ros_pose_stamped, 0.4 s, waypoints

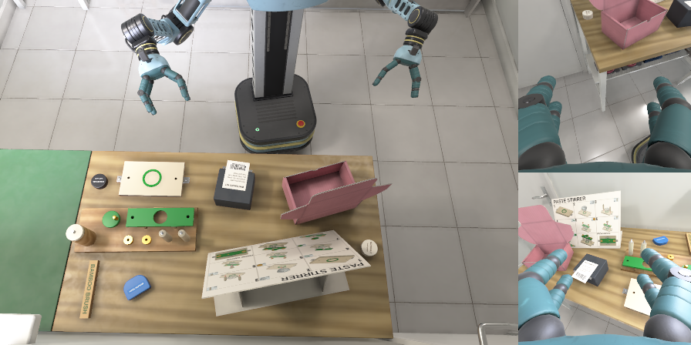R 483 -426 313, 91 25 -34, 22 -97 -14, 88, tips 19 -52 131, 19 51 131, -19 51 131, -19 -52 131. L 441 301 173, 71 -41 -57, -50 -87 0, 112, tips 19 66 131, 19 -66 131, -19 -66 131, -19 66 131. Base. Camera 1066 -261 1136, -37 6 -93, 15 99 0
right_pose: {position: {x: 0.4830, y: -0.4260, z: 0.3133}, orientation: {x: -0.817, y: -0.049, z: -0.562, w: 0.122}}
right_gripper: {position: 0.0876}
right_thumb: {thumb_x: 0.0186, thumb_y: -0.0523, thumb_z: 0.1308}
right_index: {index_x: 0.0186, index_y: 0.0515, index_z: 0.1311}
right_middle: {middle_x: -0.0186, middle_y: 0.0515, middle_z: 0.1311}
right_ring: {ring_x: -0.0186, ring_y: -0.0515, ring_z: 0.1311}
left_pose: {position: {x: 0.4408, y: 0.3010, z: 0.1727}, orientation: {x: 0.857, y: -0.229, z: 0.446, w: 0.119}}
left_gripper: {position: 0.1117}
left_thumb: {thumb_x: 0.0186, thumb_y: 0.0661, thumb_z: 0.1311}
left_index: {index_x: 0.0186, index_y: -0.0661, index_z: 0.1311}
left_middle: {middle_x: -0.0186, middle_y: -0.0660, middle_z: 0.1311}
left_ring: {ring_x: -0.0186, ring_y: 0.0661, ring_z: 0.1311}
base: {forward: 0.0000, left: 0.0000, turn_left: 0.000}

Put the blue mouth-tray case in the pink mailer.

right_pose: {position: {x: 0.5393, y: -0.5205, z: 0.2165}, orientation: {x: -0.875, y: -0.001, z: -0.484, w: 0.003}}
right_gripper: {position: 0.0892}
right_thumb: {thumb_x: 0.0186, thumb_y: -0.0527, thumb_z: 0.1304}
right_index: {index_x: 0.0186, index_y: 0.0528, index_z: 0.1308}
right_middle: {middle_x: -0.0186, middle_y: 0.0528, middle_z: 0.1308}
right_ring: {ring_x: -0.0186, ring_y: -0.0528, ring_z: 0.1308}
left_pose: {position: {x: 0.4409, y: 0.3008, z: 0.1727}, orientation: {x: 0.857, y: -0.229, z: 0.446, w: 0.119}}
left_index: {index_x: 0.0186, index_y: -0.0662, index_z: 0.1310}
left_middle: {middle_x: -0.0186, middle_y: -0.0662, middle_z: 0.1310}
left_ring: {ring_x: -0.0186, ring_y: 0.0662, ring_z: 0.1310}
